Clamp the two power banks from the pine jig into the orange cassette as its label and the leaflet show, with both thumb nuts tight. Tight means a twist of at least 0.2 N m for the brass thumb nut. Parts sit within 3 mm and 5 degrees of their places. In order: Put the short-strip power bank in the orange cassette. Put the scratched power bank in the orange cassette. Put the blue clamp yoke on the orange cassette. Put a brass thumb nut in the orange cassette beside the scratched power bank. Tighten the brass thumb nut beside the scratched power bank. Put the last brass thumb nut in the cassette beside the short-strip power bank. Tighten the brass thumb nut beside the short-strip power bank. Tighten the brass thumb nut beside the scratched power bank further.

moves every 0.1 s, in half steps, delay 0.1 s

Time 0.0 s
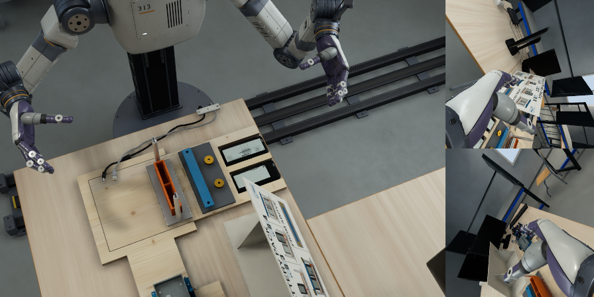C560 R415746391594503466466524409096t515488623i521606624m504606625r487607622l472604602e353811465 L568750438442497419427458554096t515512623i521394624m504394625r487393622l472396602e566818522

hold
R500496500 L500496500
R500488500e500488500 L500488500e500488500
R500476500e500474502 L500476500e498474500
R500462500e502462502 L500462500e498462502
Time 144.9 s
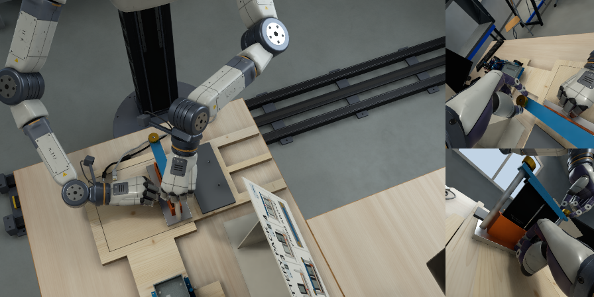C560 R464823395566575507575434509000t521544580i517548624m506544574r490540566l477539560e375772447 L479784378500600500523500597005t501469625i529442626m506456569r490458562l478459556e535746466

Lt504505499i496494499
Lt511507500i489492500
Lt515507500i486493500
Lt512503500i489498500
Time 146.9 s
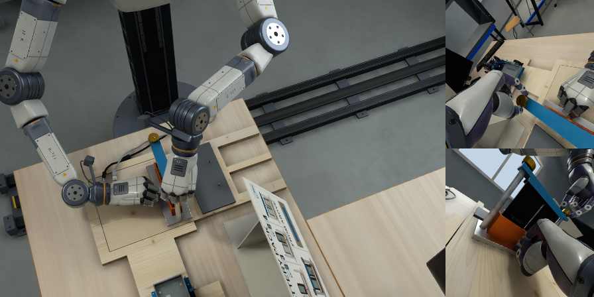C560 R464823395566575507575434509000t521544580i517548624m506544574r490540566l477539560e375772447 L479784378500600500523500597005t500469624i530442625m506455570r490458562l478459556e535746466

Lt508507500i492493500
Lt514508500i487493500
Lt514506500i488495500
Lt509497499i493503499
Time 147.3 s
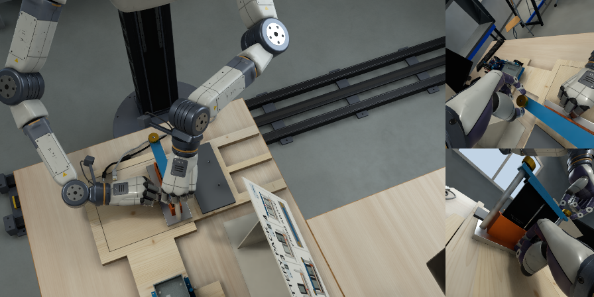C560 R464823395566575507575434509000t521544580i517548624m506544574r490540566l477539560e375772447 L479784378500600500523500597015t507475624i523435625m506455570r490458562l478459556e535746466

Lt504487497i498513497
Lt502479495i501520494
Lt498480495i503520494
Lt498480495
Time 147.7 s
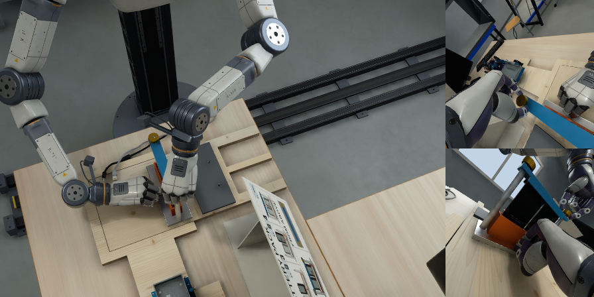C560 R464823395566575507575434509000t521544580i517548624m506544574r490540566l477539560e375772447 L479784378500600500523500597012t515474624i515437624m507456570r490458562l478459556e535746466

Lt498480494i504520493
Lt500479495
Lt501478495
Lt502477495i502520493
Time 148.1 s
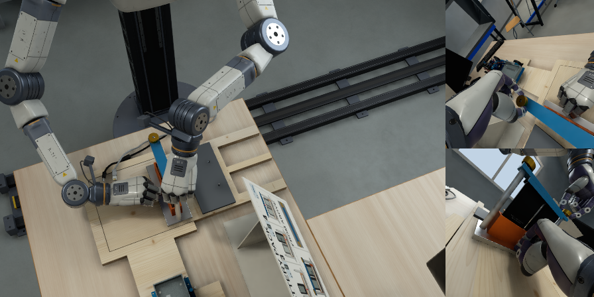C560 R464823395566575507575434509000t521544580i517548624m506544574r490540566l477539560e375772447 L479784378500600500523500597011t510473624i519438625m506456570r490458562l478459556e535746466

Lt502476495
Lt504476495i501520493
Li498520493
Lt498497500i504502500
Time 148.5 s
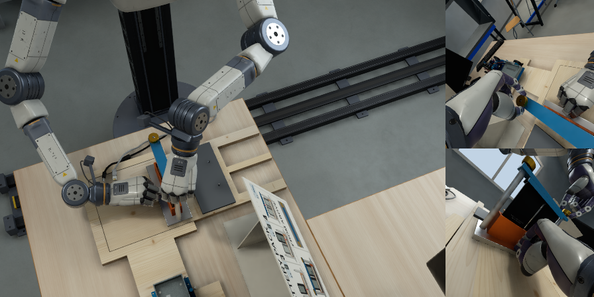C560 R464823395566575507575434509000t521544580i517548624m506544574r490540566l477539560e375772447 L479784378500600500523500597006t504469624i525441625m506455570r490458562l478459556e535746466

Lt497500500i504499500
Lt496502500i503497500
Lt499503500i501496500
Lt505506500i495493500
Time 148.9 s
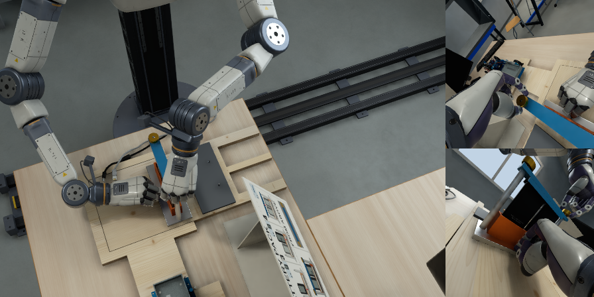C560 R464823395566575507575434509000t521544580i517548624m506544574r490540566l477539560e375772447 L479784378500600500523500597005t499469624i531442625m506455570r490458562l478459556e535746466

Lt512508500i488492500
Lt515506500i486494500
Lt511501499i490500499
Lt506491498i496510498
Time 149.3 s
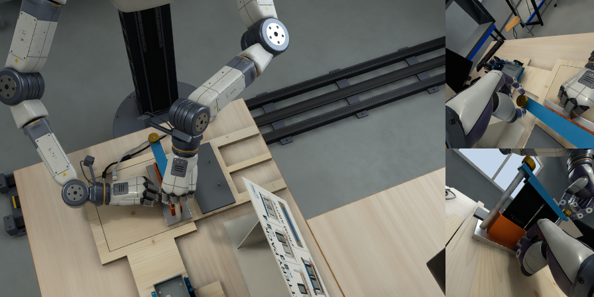C560 R464823395566575507575434509000t521544580i517548624m506544574r490540566l477539560e375772447 L479784378500600500523500597017t510476624i520433625m506455570r490458562l478459556e535746466

Lt503482496i501518495
Lt502479495i502520494
Lt498480495i504520494
Lt498480495
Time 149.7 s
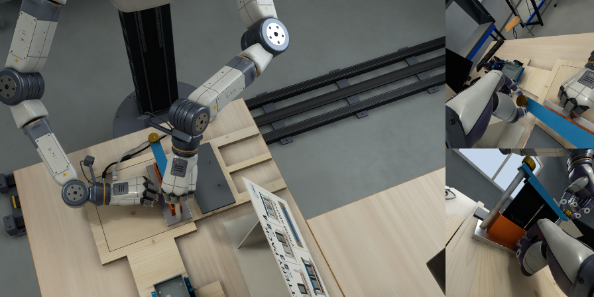C560 R464823395566575507575434509000t521544580i517548624m506544574r490540566l477539560e375772447 L479784378500600500523500597012t515474624i515437625m507456570r490458562l478459556e535746466

Lt498479495i504520493
Lt500478494i502520492
Lt501477494
Lt502476494i501520492
